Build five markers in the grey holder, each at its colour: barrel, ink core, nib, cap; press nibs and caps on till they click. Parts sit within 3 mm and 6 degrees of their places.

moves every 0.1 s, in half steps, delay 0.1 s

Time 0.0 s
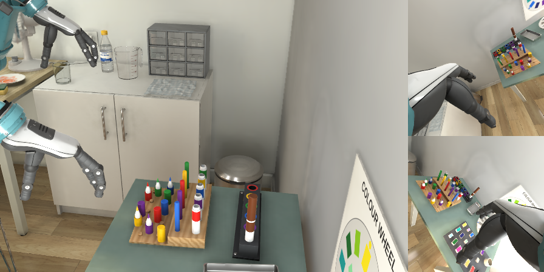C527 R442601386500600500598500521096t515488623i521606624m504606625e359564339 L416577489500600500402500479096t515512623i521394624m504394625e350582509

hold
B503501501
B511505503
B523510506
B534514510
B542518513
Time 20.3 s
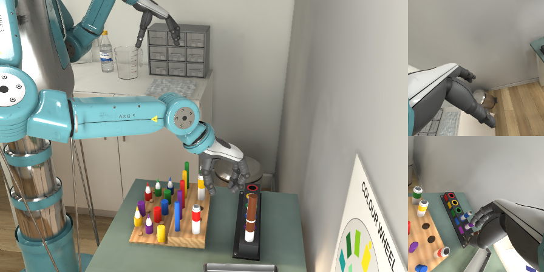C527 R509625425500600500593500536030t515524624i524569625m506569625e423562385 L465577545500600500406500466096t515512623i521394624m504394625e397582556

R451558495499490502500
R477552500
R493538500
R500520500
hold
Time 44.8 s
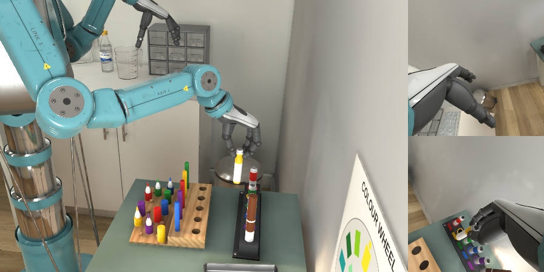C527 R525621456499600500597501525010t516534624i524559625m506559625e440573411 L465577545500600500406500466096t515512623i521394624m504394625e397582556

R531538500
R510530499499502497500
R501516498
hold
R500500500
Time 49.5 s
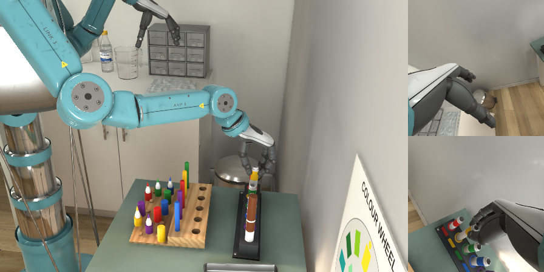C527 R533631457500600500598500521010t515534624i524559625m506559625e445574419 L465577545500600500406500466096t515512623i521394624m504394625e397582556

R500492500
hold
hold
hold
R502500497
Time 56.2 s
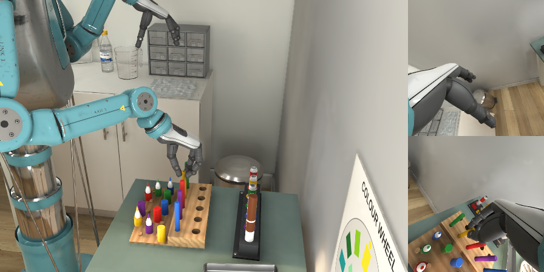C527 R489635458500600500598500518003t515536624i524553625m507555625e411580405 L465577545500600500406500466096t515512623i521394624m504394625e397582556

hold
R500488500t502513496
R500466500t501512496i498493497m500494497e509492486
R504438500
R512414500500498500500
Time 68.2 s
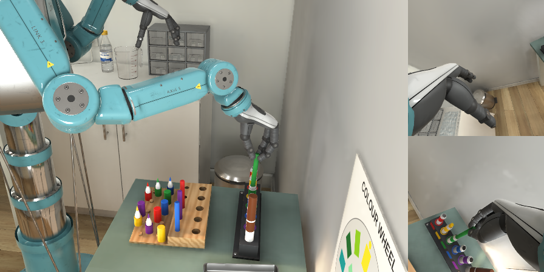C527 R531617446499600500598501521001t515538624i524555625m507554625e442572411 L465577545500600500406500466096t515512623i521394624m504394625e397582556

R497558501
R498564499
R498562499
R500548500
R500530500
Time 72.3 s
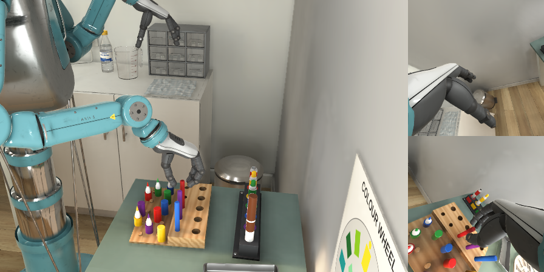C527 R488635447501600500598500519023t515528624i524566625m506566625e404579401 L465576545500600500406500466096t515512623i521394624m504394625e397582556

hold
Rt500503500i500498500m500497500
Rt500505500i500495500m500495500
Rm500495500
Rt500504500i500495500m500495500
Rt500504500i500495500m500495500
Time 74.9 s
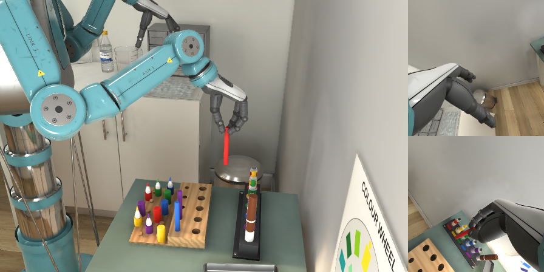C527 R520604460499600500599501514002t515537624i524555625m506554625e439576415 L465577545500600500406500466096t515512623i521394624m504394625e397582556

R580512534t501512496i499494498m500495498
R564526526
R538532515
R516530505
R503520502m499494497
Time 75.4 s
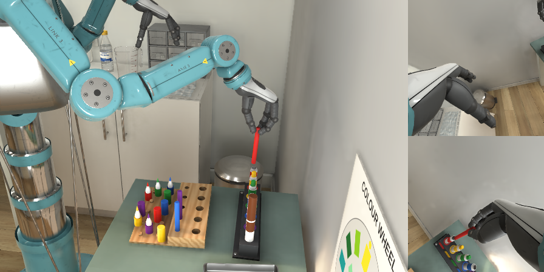C527 R534609466500600500599500513002t515538624i524555625m507554625e448573425 L465577545500600500406500466096t515512623i521394624m504394625e397582556

hold
hold
hold
Rt500507498i498496499m500496499
R500502500
R499504502m500496498
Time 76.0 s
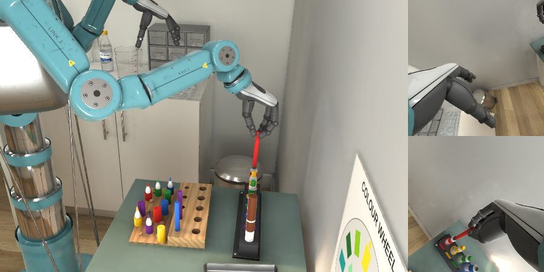C527 R534611466500600500599500513002t515538624i524555625m506554625e448574426 L465577545500600500406500466096t515512623i521394624m504394625e397582556

R499508502i499495498
R499510502
R500510500
R500512500
R500516500t501509497
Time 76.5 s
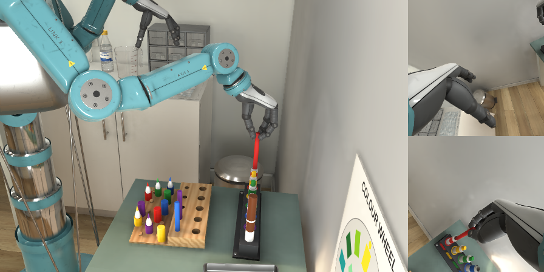C527 R534612466501600500599499513002t515537624i524554625m506554625e448574426 L465577545500600500406500466096t515512623i521394624m504394625e397582556

R500500500t501511496i499495498
hold
hold
Rm500495498
Ri498494498
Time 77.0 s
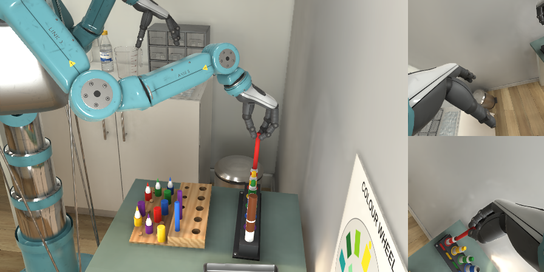C527 R534612466500600500599500513002t515538624i524555625m506554625e448574426 L465577545500600500406500466096t515512623i521394624m504394625e397582556

hold
hold
R498496499
R498492499
R500492500
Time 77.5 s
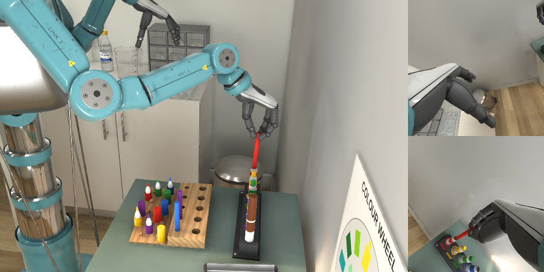C527 R534612466500600500599500513002t515538624i523555625m506554625e448574426 L465577545500600500406500466096t515512623i521394624m504394625e397582556

hold
hold
hold
R502500501
R503502502
R503504502
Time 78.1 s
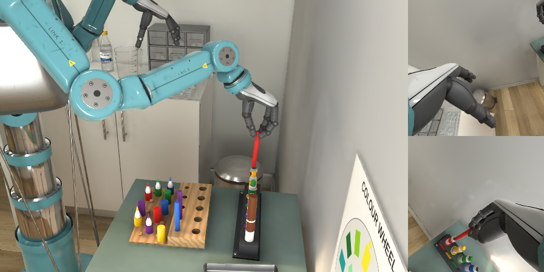C527 R534611466500600500599500513002t515538624i523555625m506554625e448574426 L465577545500600500406500466096t515512623i521394624m504394625e397582556

R503506502
R502508501
R499510502
R497512501
R498510499
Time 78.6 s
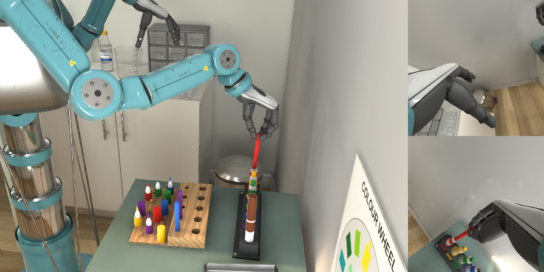C527 R534613467500600500599500513002t515538624i523555625m506554625e448574427 L465577545500600500406500466096t515512623i521394624m504394625e397582556

hold
R500502500
hold
hold
R498512499
R494526498
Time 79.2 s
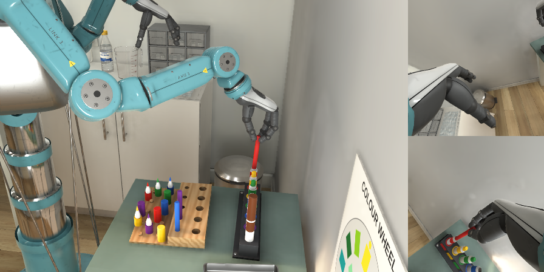C527 R534615467500600500599500513002t515538624i523555625m506554625e447575427 L465577545500600500406500466096t515512623i521394624m504394625e397582556

R494546498
R497560498
R498564499
R498562499
R498548499
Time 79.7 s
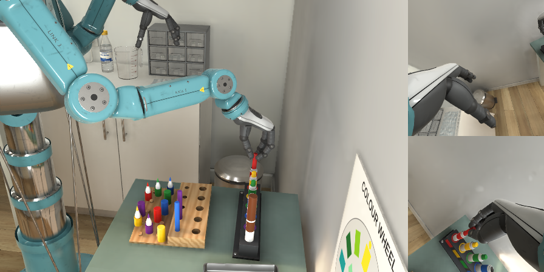C527 R533630466500600500599500513002t515538624i523555625m506554625e445577429 L465577545500600500406500466096t515512623i521394624m504394625e397582556

R500532500
R500514500i499493497
hold
hold
hold
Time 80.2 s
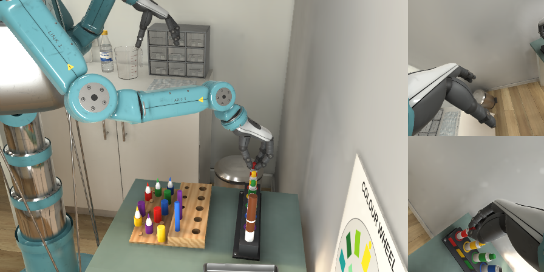C527 R533633466501600500599499513002t515537624i524554625m506553625e445577430 L465577545500600500406500466096t515512623i521394624m504394625e397582556

Rt500506498i499497499m500498499
R500500500t500501500i499500500m500500501
Rt500499500i500501500m500501500
Rt500499500i500502500m500502500
Rt500498500i500502500m500503500
Rt500497500i500503500m500504500
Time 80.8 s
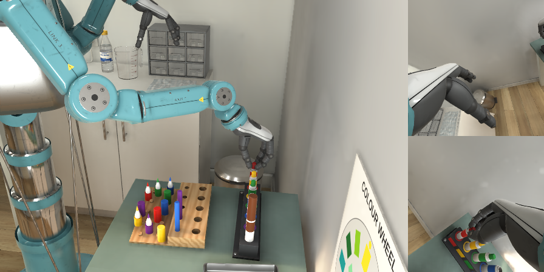C527 R533633466500600500599500513005t515535624i524556625m506554625e445577430 L465577545500600500406500466096t515512623i521394624m504394625e397582556

Rt500497500i500504500m500505500
Rt500499500
Ri500503500
hold
Ri500499500
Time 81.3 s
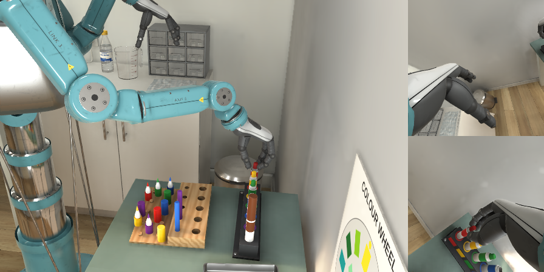C527 R533633466500600500599500513012t515533624i524560625m506560625e445577430 L465577545500600500406500466096t515512623i521394624m504394625e397582556

Ri500499500m500501500
Ri500501500
Rt500499500i500501500
R498496499t500496500i500504500m500504501
R493476496t500495500i500505500m500505501
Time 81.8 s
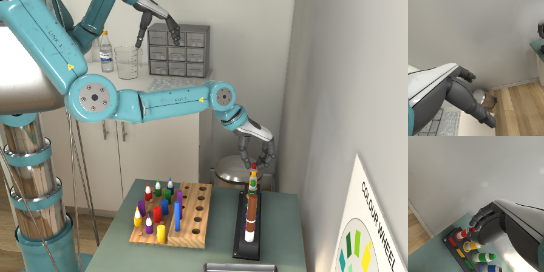C527 R533633466500600500599500513014t515533624i524561625m506561625e445577430 L465577545500600500406500466096t515512623i521394624m504394625e397582556

R483460489500502500500i500504500
R455462470
R428474453
R413488443499502502500
R410500441
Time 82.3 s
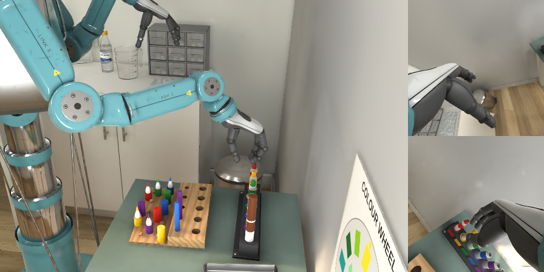C527 R524626460501600500599499512022t515528624i524566625m506566626e437579420 L465577545500600500406500466096t515512623i521394624m504394625e397582556

R410508441501502503500
R410512441
R408512440500502500500
R411514442e415476440
R425520450499502502500e428476453
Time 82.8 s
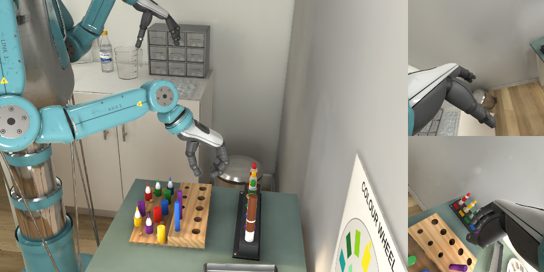C527 R500627445500600500599500510023t515528624i524566625m506566626e414579402 L465577545500600500406500466096t515512623i521394624m504394625e397582556

R442528464e444482472
R468532480
R490530494
R500518500500500500500
R502506501
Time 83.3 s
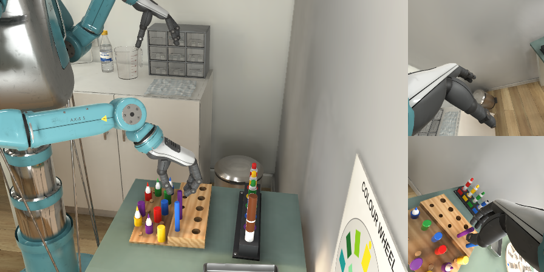C527 R487634436500600500600500509023t515528624i524566625m506566626e401575396 L465577545500600500406500466096t515512623i521394624m504394625e397582556

hold
hold
Rt500504500i500497500m500496499
Rt500505500i500496500m500494499
R503500499i500495500
Rt500504500i500495500m500496500
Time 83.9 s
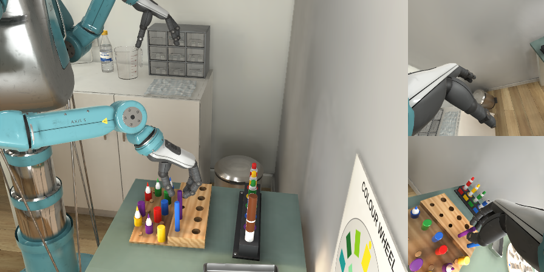C527 R487635436500600500600500509014t515532624i524562625m506561625e401576396 L465577545500600500406500466096t515512623i521394624m504394625e397582556

Rt500504500i500495500m500496500
Rt500504500i500495500m500496500
Rt500504500i500495500m500496500
Rt500504500i500495500m500496500
Rt500499500i500494500m500496500
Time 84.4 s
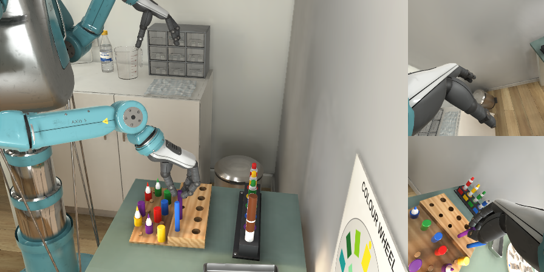C527 R487635436500600500600500509005t515536625i524556626m506556625e402576396 L465577545500600500406500466096t515512623i521394624m504394625e397582556

Rt501504499i499498499m500499499
Rt501510497i498497498m500498498
Rt502516495i498497498m500497498
R500496500t501512496
R500474500t501509497
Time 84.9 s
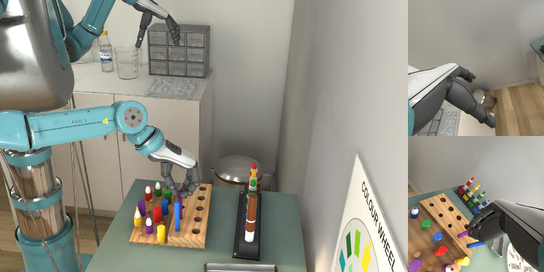C527 R487635436500600500600500509002t515538624i524555626m506556625e402576396 L465577545500600500406500466096t515512623i521394624m504394625e397582556

R500450500t501508498
R508424498i499494498m499495498
R520408494500498500500t501508497
R541410491
R562424487t501510496
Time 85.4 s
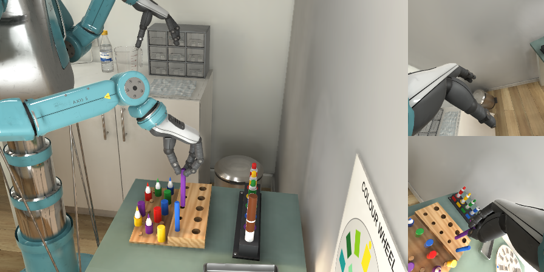C527 R492615435500600500599500510002t515538624i524554625m506555625e408571391 L465577545500600500406500466096t515512623i521394624m504394625e397582556

R583448481500498500500
R595470477t500508497i499496498
R603484475500498500500
R603494475t501509497
R592502478t501511497i499495499m500495498
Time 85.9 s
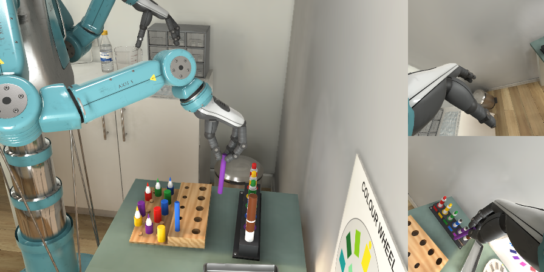C527 R514607430500600500599500512002t515538624i524554625m506555625e425567391 L465577545500600500406500466096t515512623i521394624m504394625e397582556

R576506481t501512496i499494498
R547514489m500494497
R521520497500498500500
R507516500
hold
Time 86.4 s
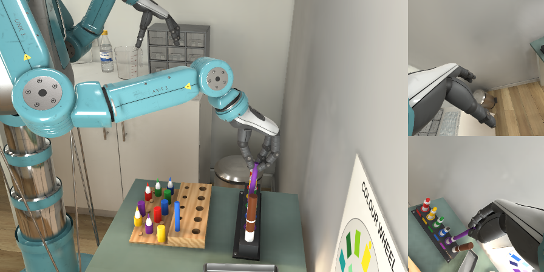C527 R528610427499600500599501513001t515538624i524554625m506555625e437566397 L465577545500600500406500466096t515512623i521394624m504394625e397582556

hold
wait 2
R503502499
R506506499
R506508499
R501510498
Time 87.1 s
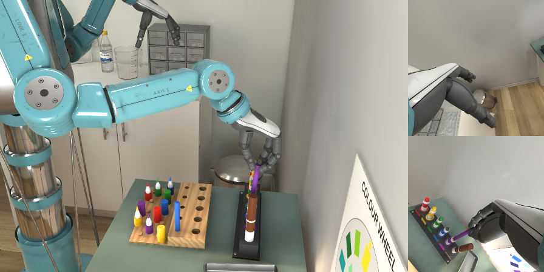C527 R529611426499600500599501513001t515538624i524554625m506555625e438566397 L465577545500600500406500466096t515512623i521394624m504394625e397582556

R498512499
R498512499
R500510500
R500506500
hold
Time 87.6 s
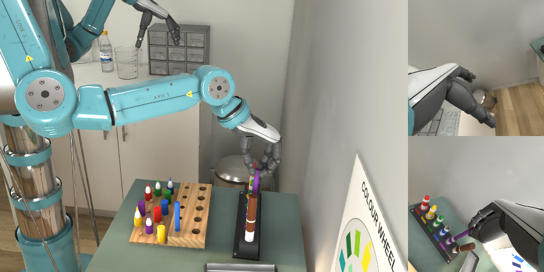C527 R529614426499600500599501513001t515538624i524554625m506555625e438567398 L465577545500600500406500466096t515512623i521394624m504394625e397582556

hold
R499502502
R496512502499500497500
R492526502
R493544500500500496500
R494560501
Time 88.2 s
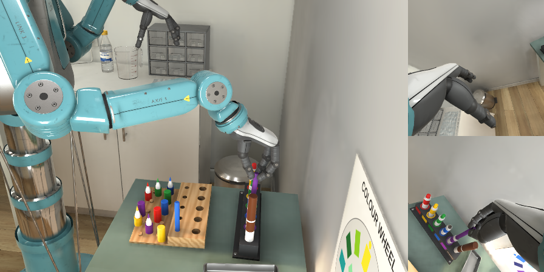C527 R528618427501600500599499513001t515538624i524554625m506555625e435569399 L465577545500600500406500466096t515512623i521394624m504394625e397582556

R497566501
R500562500
R500546500
R500530500
R500516500
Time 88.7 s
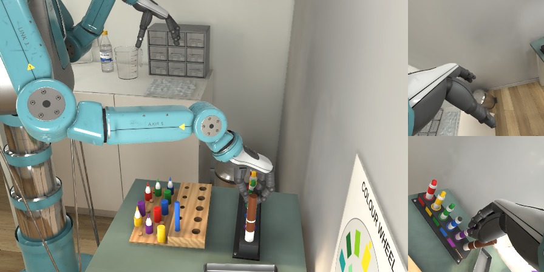C527 R528632427502600500599498513001t515538624i524554625m506555625e435572403 L465577545500600500406500466096t515512623i521394624m504394625e397582556

hold
hold
R497502501t501509497i498496498m500496498
Rt500503499i499499499m500499499
R498500499t500499500i500501500m500501500
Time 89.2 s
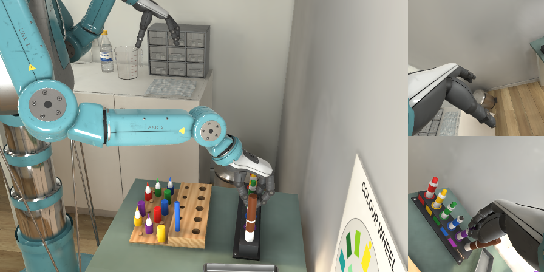C527 R528634427502600500599498513002t515538624i524554625m506555624e435573404 L465577545500600500406500466096t515512623i521394624m504394625e397582556

Rt500499500i501501500m500501500
Rt500498500i500502500m500502500
Rt500498500i500502500m500503500
Rt500496500i500504500m500504500
Rt500498500m500504500
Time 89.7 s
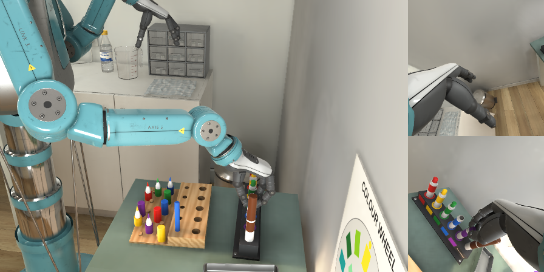C527 R528634427502600500599498513009t514534624i524558625m506558624e434573404 L465577545500600500406500466096t515512623i521394624m504394625e397582556

Ri500503500
Rm500502501
hold
Ri500499500m500499500
Ri500501500m500499500
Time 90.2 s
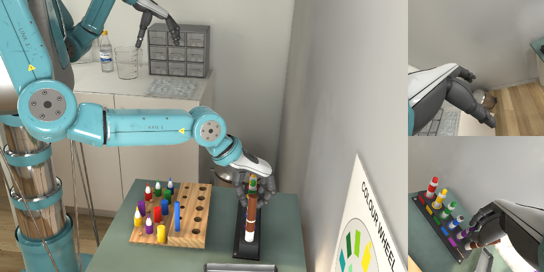C527 R528634427502600500599498513013t515533624i524560625m506562625e434573404 L465577545500600500406500466096t515512623i521394624m504394625e397582556

Rt500499500
R500498500t500497500i500504500m500503500
R496480500t500495500i500505500m500505500
R484462499
R453462499500502500500t501497500
